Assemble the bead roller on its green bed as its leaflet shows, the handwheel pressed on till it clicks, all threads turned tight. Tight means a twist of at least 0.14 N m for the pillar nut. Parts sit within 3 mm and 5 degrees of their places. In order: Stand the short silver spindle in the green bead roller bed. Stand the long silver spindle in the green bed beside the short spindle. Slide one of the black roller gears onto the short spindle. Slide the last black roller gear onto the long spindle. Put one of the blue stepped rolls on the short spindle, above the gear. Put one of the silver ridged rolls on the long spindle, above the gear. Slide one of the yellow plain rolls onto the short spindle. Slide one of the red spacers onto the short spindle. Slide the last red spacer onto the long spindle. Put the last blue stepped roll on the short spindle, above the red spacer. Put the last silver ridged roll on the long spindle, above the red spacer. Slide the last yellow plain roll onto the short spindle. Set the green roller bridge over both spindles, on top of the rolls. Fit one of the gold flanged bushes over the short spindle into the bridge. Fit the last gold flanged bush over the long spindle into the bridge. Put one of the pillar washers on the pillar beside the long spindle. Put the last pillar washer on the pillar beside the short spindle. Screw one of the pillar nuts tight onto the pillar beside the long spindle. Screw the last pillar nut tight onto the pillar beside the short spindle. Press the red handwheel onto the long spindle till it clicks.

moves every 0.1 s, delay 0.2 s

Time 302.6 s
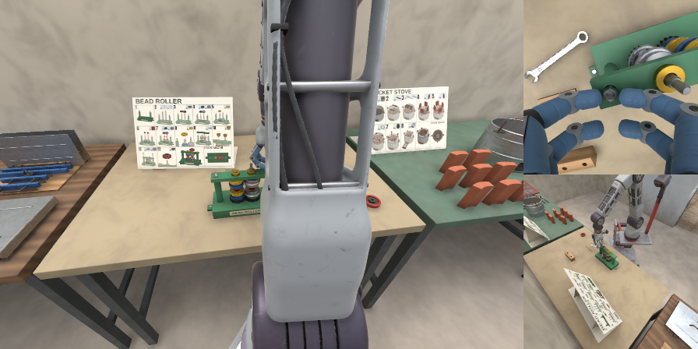C537 R506597389500600500401500513016t518484631i518516631m482515630r482485630e510476313 E444537

Rr500505500
Rt500504500i500495500m500495500r500505500
Rt500501500i500495500m500495500r500505500
Rt500499500i500500499m500495500r500505500
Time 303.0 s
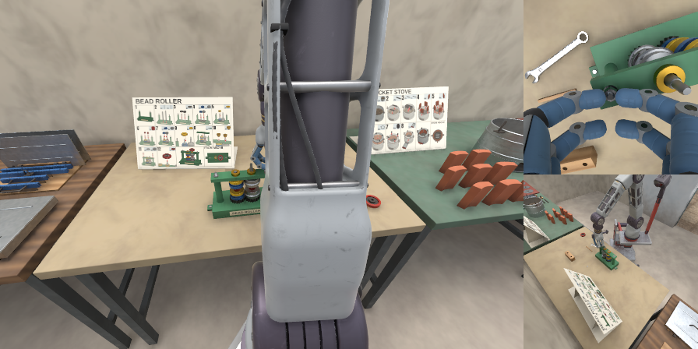C537 R506597388500600500401500514008t518488631i518512631m482511630r482489631e510476313 E444537

Ri500500499m500495500r500505500
R500501500t500503498i500495497m500496498r500504497
R500501500500501500500t500505498i500492497m500496497r500505497
R501500500500508500500t500505497i500491497m500495496r500505496
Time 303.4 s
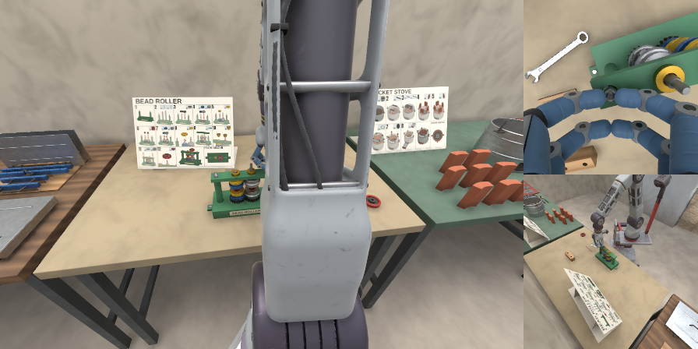C537 R506597388500600500401500514008t518488631i518512630m482506631r482493631e510476313 E444537

R503500499500517500500t500505497i500491496r500506496
R505501498500529500500t500506496i500490495m500494496
R506501497500540500500t500507496r500507496
R506501495500551500500i500489494m500493496
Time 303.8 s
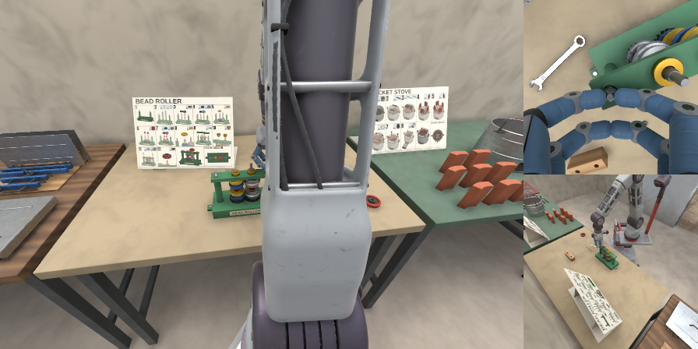C537 R507597388500600500407500537007t518488631i518512631m482506629r482494629e510476313 E444537

R506501493500558500500i500488493m500492495r500508495
R505501492501561500500t500508496i500487493m500491495r500509495
R503501491501561500500t500509495i500486492m500491494r500510494
R501501490500561500500
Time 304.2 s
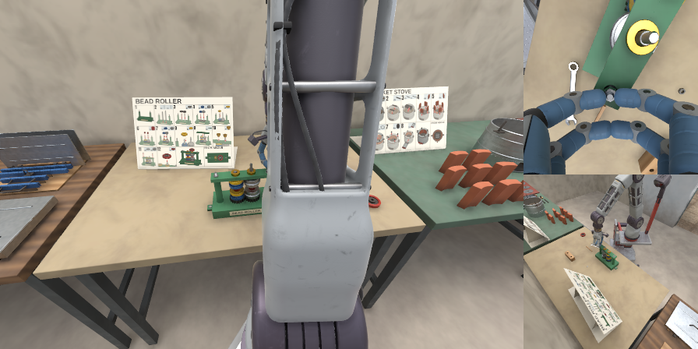C537 R510597386500600500461500592007t518488631i518511631m482506629r482494629e511476311 E444537

R499501491500561500500t500510494i500484491m500489493r500511493
R496501491500561500500
R495501492501562500500i500483489m500488492r500513492
R493501494501562500500t500511493i500482488m500487491r500513491
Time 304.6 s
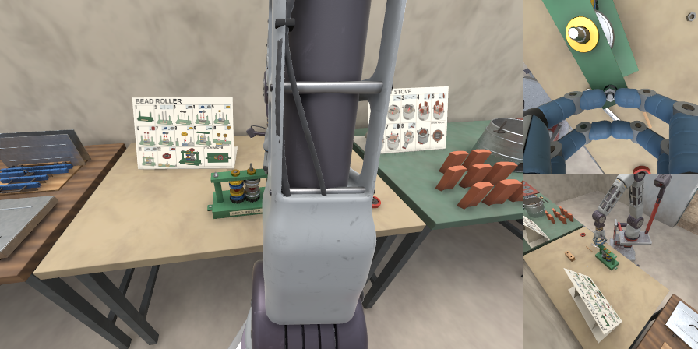C537 R510597382500600500547500588007t518489631i518512631m482506629r482494629e511475308 E444537

R492501495500561500500
R491501497500561500500t500512492i500481487m500486490r500515490
R491501499500557500500
R494501500500537500500t501513492i500479486m500485490r500515490
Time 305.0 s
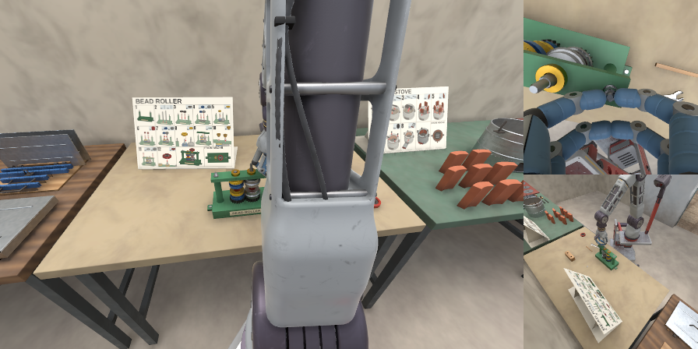C537 R507597379500600500598500519007t518488631i518512631m482505629r482495629e510474306 E444537

R497501501500515500500t501514491i500478485m500484489r500516489
hold
R500501501i500477484m500483488r500517488
R500501501500499500500t500511493i500482488m500486491r500514491
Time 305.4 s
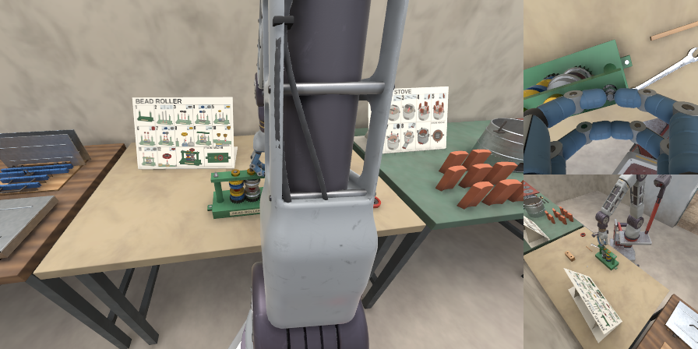C537 R505597379500600500599500486007t519489631i518512631m482505628r482495629e510474306 E444537

R501501501500497500500t500504498i500493497m500495498r500505498
R501501501500495500500t500499500i500500501m500500501r500500501
R502501501500490500500i500501500m500501500r500499500
R502501501500483500500t500499500
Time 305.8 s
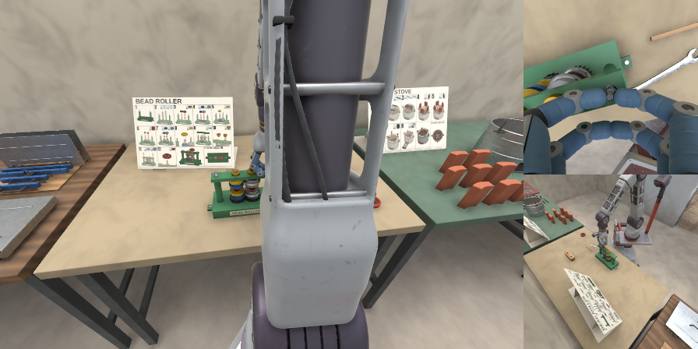C537 R505597379500600501599500489007t519488631i518512631m482506629r482494630e510474306 E444537

R504501501499472500500t500498500i500502500m500501499r500499499
R506500501499461500500t500496500i500504500m500502499r500498499
R507500503500451500500t500495500i500506500m500507500r500493500
R508500505500443500500t500497500i500504500m500508501r500493501
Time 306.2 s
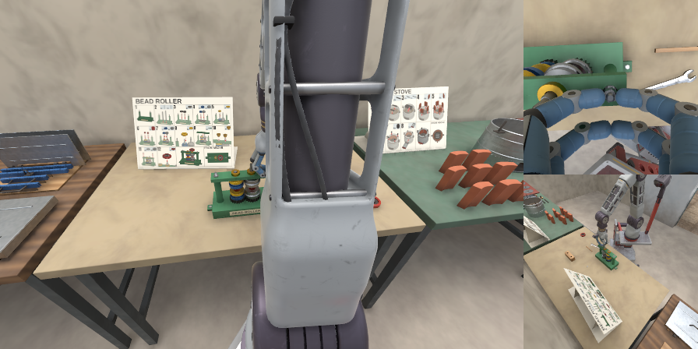C537 R507597380500600500596500527011t519486631i518514631m482508629r482492629e510474307 E444537

R507500507500439500500t499500499i500501499r500494501
R506500507500439500500t499501500r500496501
R503500508500439499500m500502501
R501500509499438499500i500499500
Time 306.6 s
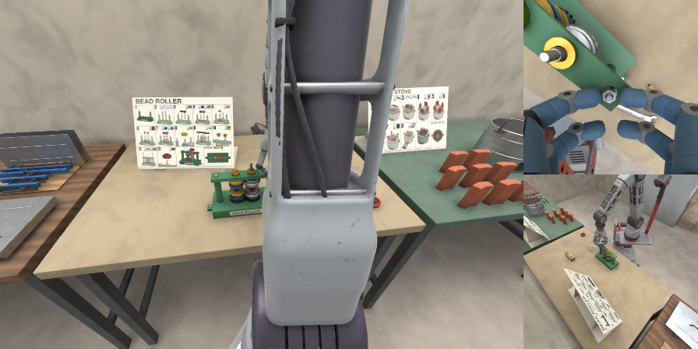C537 R510597382500600501544500590017t518484630i518517631m482515630r482485630e511475308 E444537

R499500509499438500500
R498500509500439500500
R496500509500439500500
R494500507500439500500
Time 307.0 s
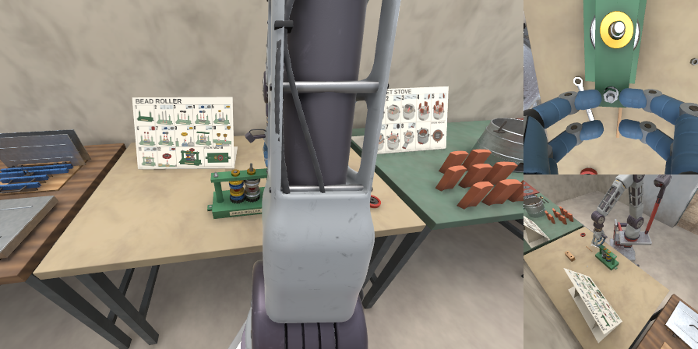C537 R510597386500600500458500591016t518484631i518516631m482516630r482484630e511476311 E444537

R492500505500439500500
R492500504500442500500
R495500503500463499500
R498500501500486500500
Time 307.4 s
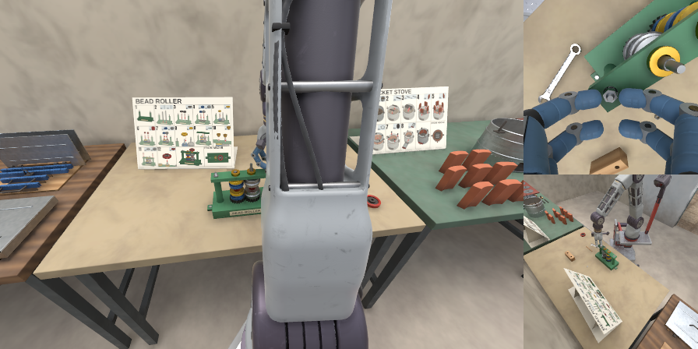C537 R507597388500600500403500526016t518484631i518516631m482516631r482484630e510476313 E444537

hold
hold
Rt500502500i500498500m500498500r500501500
Rt500505500i500495500m500495500r500505500
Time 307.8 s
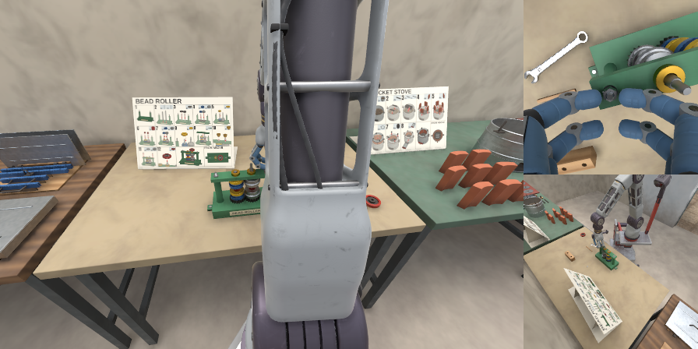C537 R506597389500600500401500514016t518484631i518516631m482516631r482484630e510476314 E444537

hold
Rt500504500i500495500m500495500r500505500
Rt500499500i500495500m500495500r500505500
Ri500499500m500495500r500505500
Ri500500499m500495500r500505500
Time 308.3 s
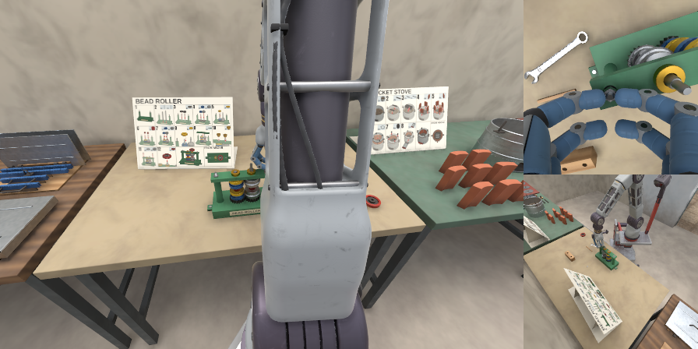C537 R506597389500600500401500514008t518488631i518512631m482511631r482489630e510476314 E444537

Rt500501499i500499499m500498500r500502500
Rt500504498i500493497m500496497r500504497
hold
R501500500500501500500t500504498m500495497r500504497
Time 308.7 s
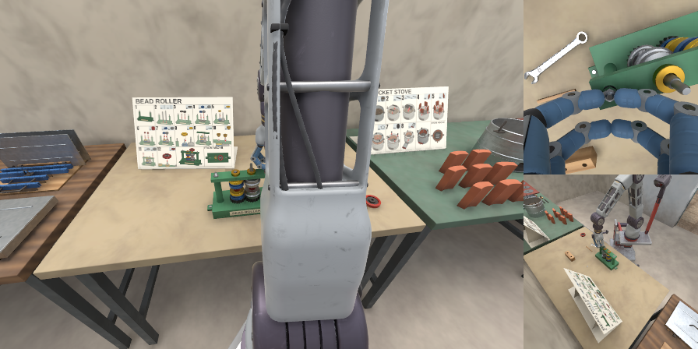C537 R506597389500600500401500514007t518488630i518511631m482506630r482493630e510476314 E444537

R502500499500507500500i500493497m500496498
R503500499500516500500i500492496r500504498
R505501498500529500500t500504498i500491496m500495498r500505498
R506501497500541500500t500505497i500490495m500494497r500506497
R507501495500551500500
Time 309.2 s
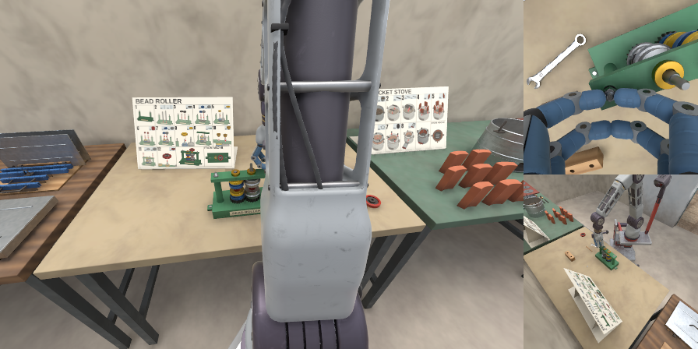C537 R507597388500600500404500530007t518488631i518511631m482506630r482494629e510476313 E444537

R507501493500558500500t501506497i500489494m500493496r500507496
R505501492500561500500
R503501491500561500500t500507496i500487493m500491495r500508495
R501501490501561500500i500486492m500491494r500509494
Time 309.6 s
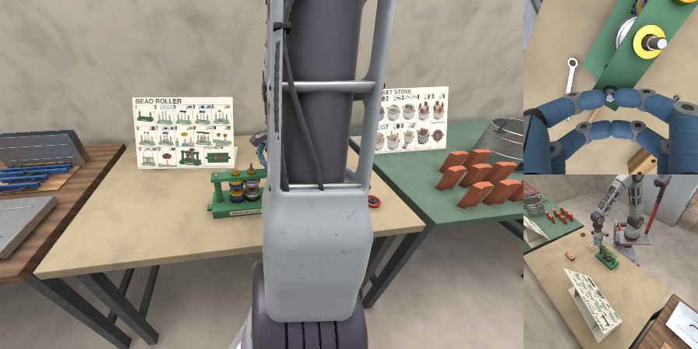C537 R510597386500600500451500587007t518488631i518511631m482506630r482494630e511476312 E444537

R499501490501561500500t500508496m500490494r500510494
R496501491500561500500t500509495i500485491m500489493r500511493
R495501492500561500500i500484490
R493501494500562500500t500510494i500483490m500488492r500512492
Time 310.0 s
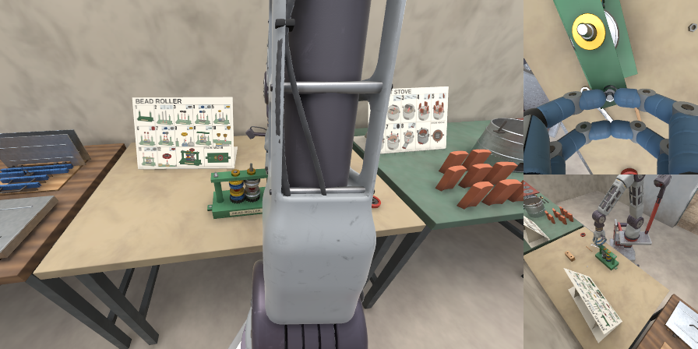C537 R510597382500600501537499593007t518488631i518511631m482506630r482494629e511475308 E444537

R491501495500562500500
R490501497500561500500t500511493i500482488m500486490r500514491
R491501499500557500500
R494501500500537500500t500512493i500480487m500485490r500514491
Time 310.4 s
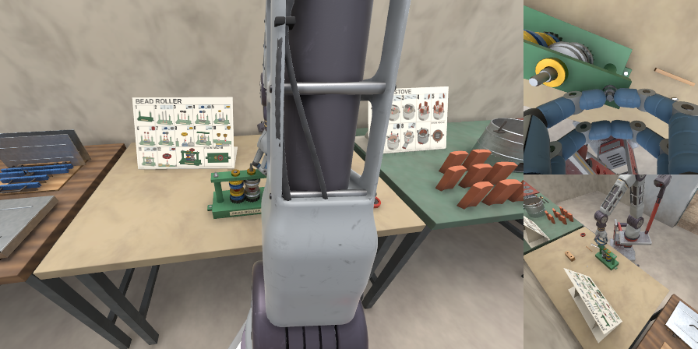C537 R507597380500600500596500530007t518488631i518511631m482505629r482494629e510474306 E444537

Rt500512492i500479486m500485489r500515490
R499501501500502500500
Rt500513492i500478485m500483488r500516489
Rt500510494i500482489m500487491r500513492
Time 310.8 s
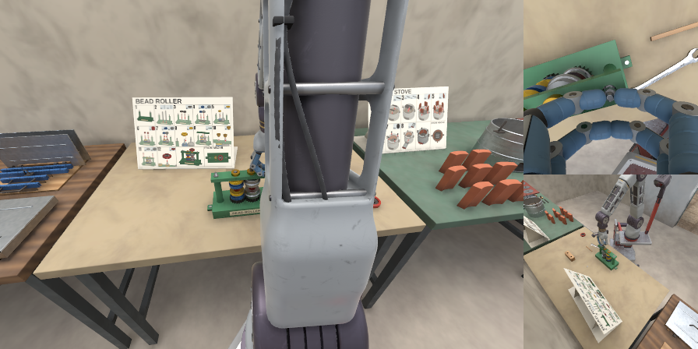C537 R505597379500600500599500486007t518488631i518511631m482505629r482495629e510474306 E444537

R500501501500498500500t500504498i500493497m500495497r500505497
R501501500500495500500t500499500i500500501m500500501r500500501
R501501500500489500500i500501500m500501500r500499500
R502501501500483500500t500498500
R504501501499472500500i500502500m500501499r500499499
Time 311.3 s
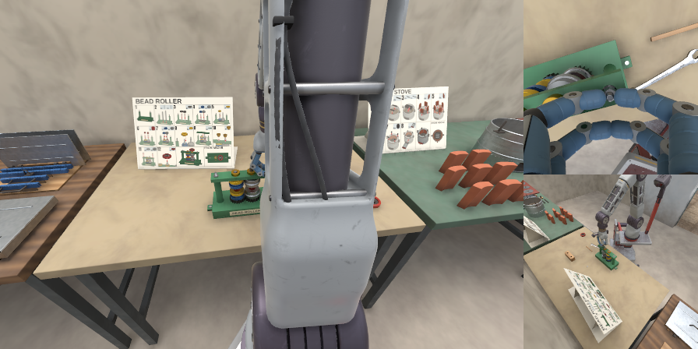C537 R505597379500600501600500490007t518488631i518511631m482506630r482494630e510474306 E444537

R506500502499461500500t500496500i500504500m500502499r500498499
R507500503500450500500t500496500i500506500m500507500r500493500
R508500505500443500500t500498500m500508501r500493501
R507500506500440500500i500501499r500494501
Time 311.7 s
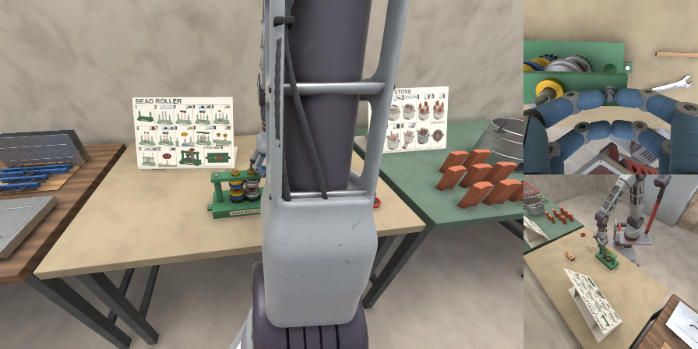C537 R507597380500600500594500535013t518485631i518514631m482508629r482492629e510474307 E444537

R505500507500439500500r500496501
R503500508500438499500
R502500510500438499500i500499500m500501500
R500500510499439500500
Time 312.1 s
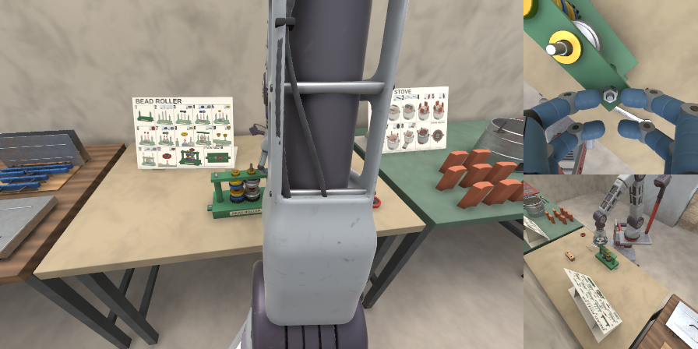C537 R510597382500600500533500594017t518484631i518517630m482515630r482485630e511475309 E444537

R498500509499439500500
R495500508500439500500
R494500507500438500500
R492500506500438500500
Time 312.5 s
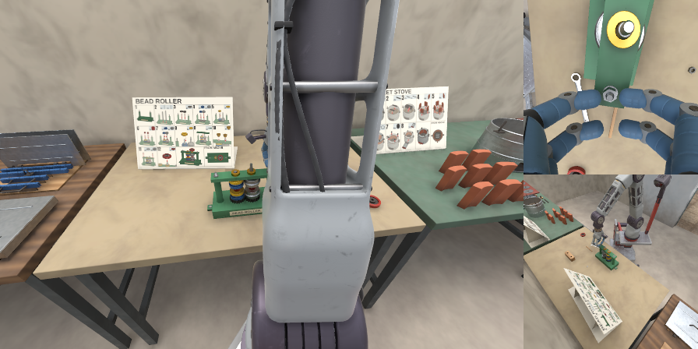C537 R510597386500600500448500585016t518484631i518516631m482516630r482484630e511476312 E444537

R492500504500443500500
R495500502500464500500
R498500500500486500500
hold
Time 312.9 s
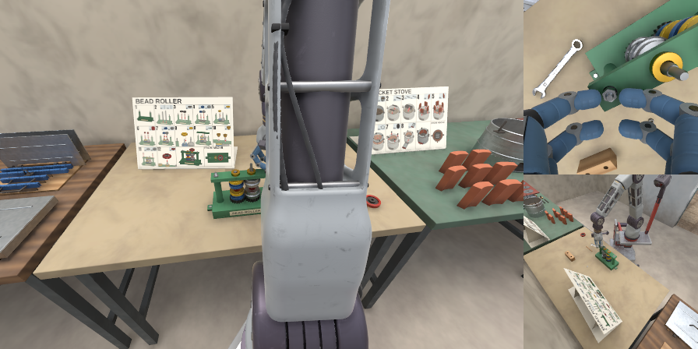C537 R507597388500600500402500519016t518484631i518516631m482516630r482484630e510476314 E444537

hold
Rt500502500i500498500m500498500r500501500
Rt500505500i500495500m500495500r500505500
Rt500505500
Rt500504500i500495500m500495500r500505500
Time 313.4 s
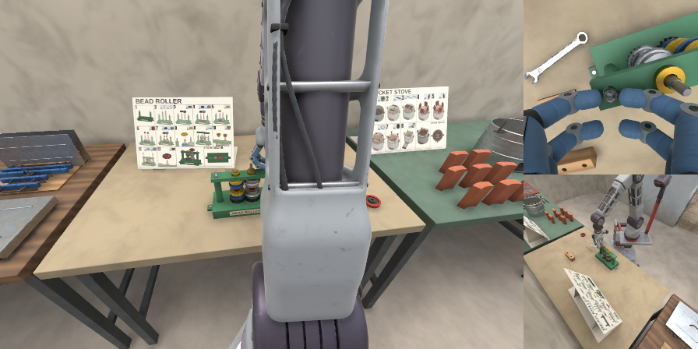C537 R506597388500600500401500514015t518485631i518515631m482515630r482484630e510476314 E444537

Rt500499500i500495500m500495500r500505500
Ri500499500m500495500r500505500
Ri500500499m500495500r500505500
Rm500496500r500505500
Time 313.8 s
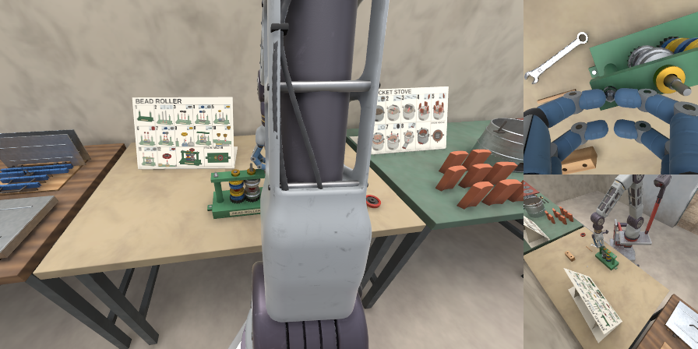C537 R506597388500600500401500514008t518487631i518511631m482509631r482491630e510476314 E444537

Rt500504498i500493497m500496497r500504497
Rt500505497i500492497m500495496r500505496
Rt500505498i500491497m500494496r500505496
Rt500506498i500490496r500506497
R501500500500501500500t500506497i500490495m500493496r500506496
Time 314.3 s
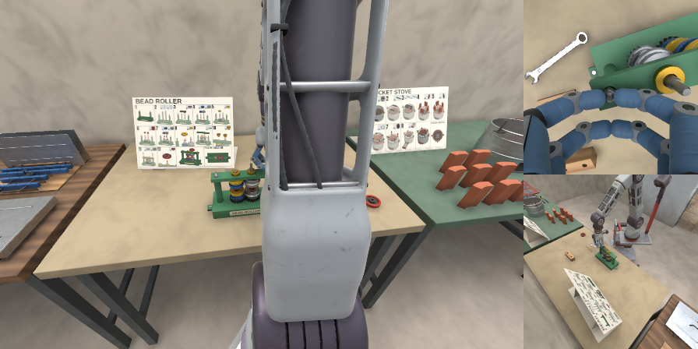C537 R506597388500600500401500514007t518488630i518511631m482506630r482494630e510476314 E444537

R502501500500507500500t500507496i500489494m500492496r500507496
R503501500500516500500i500488493m500492495r500508495
R505501499500529500500i500487493m500491495r500509495
R506501497500541500500t500508495i500486492m500490494r500510494
